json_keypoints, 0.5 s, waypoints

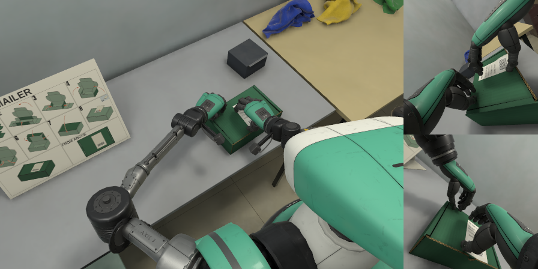R 475 -125 897, 44 -2 -90, 89 10 44, 57, tips 15 11 124, 21 83 126, 4 84 125, -13 84 121, -27 86 109. L 540 -66 889, 23 -36 -90, -40 81 -42, 5, tips 15 -38 124, 21 -58 126, 4 -58 125, -12 -58 122, -28 -61 109. Base. Camera 14 300 1777, 45 -26 -85, -47 -88 2
{"right": {"points": [421.5, -123.4, 1004.7, 440.0, -129.2, 880.2, 509.0, -121.4, 914.0], "thumb": [14.6, 11.2, 124.1], "index": [20.8, 83.1, 125.5], "middle": [4.0, 83.6, 125.1], "ring": [-12.8, 83.9, 121.2], "little": [-27.3, 86.2, 109.3]}, "left": {"points": [512.1, -22.9, 997.6, 535.0, -55.3, 883.6, 545.1, -76.0, 894.3], "thumb": [14.9, -37.5, 124.5], "index": [21.3, -57.9, 125.7], "middle": [3.8, -57.9, 124.9], "ring": [-12.5, -57.7, 121.7], "little": [-27.9, -60.6, 109.3]}, "base": [0.0, 0.0, 0.000]}

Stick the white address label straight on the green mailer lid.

{"right": {"points": [425.6, -131.6, 1000.1, 443.4, -137.5, 875.1, 514.1, -129.6, 909.9], "thumb": [15.4, 8.9, 124.7], "index": [20.7, 83.3, 125.5], "middle": [4.1, 83.8, 125.1], "ring": [-12.8, 83.2, 121.6], "little": [-27.3, 86.2, 109.4]}, "left": {"points": [513.4, -23.8, 985.1, 532.1, -48.9, 867.4, 548.6, -82.5, 884.4], "thumb": [14.0, -22.2, 127.5], "middle": [3.8, -58.0, 124.9], "ring": [-12.5, -58.0, 121.7]}, "base": [0.1, 0.0, 0.000]}
